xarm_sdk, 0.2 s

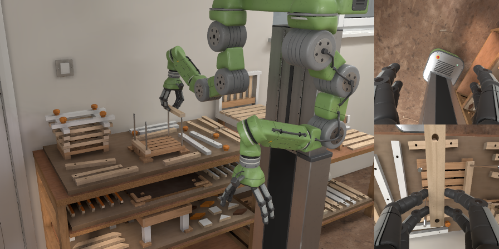R 103 -604 247, 12 0 -99, 99 0 12, 24, tips 18 -20 146, 18 20 146, -18 19 146, -18 -20 147. L 265 190 153, 0 0 -100, 34 -94 0, 126, tips 18 74 147, 18 -74 147, -18 -74 147, -18 74 147. Base. Camera 931 962 770, -48 -81 -33, -86 50 1
right.set_servo_cartesian([102.5, -604.4, 246.5, 173.4, -0.1, 90.1])
right.set_gripper_position(159)
right.move_thumb(18.5, -19.8, 146.5)
right.move_index(18.4, 19.7, 146.3)
right.move_middle(-18.4, 19.4, 146.2)
right.move_ring(-18.4, -19.9, 146.5)
left.set_servo_cartesian([264.6, 189.9, 152.7, -179.9, 0.0, 20.2])
left.set_gripper_position(850)
left.move_thumb(18.4, 74.0, 146.6)
left.move_index(18.4, -74.1, 146.5)
left.move_middle(-18.4, -74.1, 146.5)
left.move_ring(-18.4, 74.1, 146.5)
base.move(0.0, 0.0, 0.0)

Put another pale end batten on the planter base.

right.set_servo_cartesian([95.9, -614.0, 245.9, 173.8, -0.5, 90.1])
right.set_gripper_position(59)
right.move_thumb(18.5, -11.5, 143.8)
right.move_index(18.4, 8.4, 142.9)
right.move_middle(-18.4, 7.5, 142.4)
right.move_ring(-18.4, -6.6, 142.1)
left.set_servo_cartesian([264.2, 190.1, 152.8, -180.0, 0.0, 20.2])
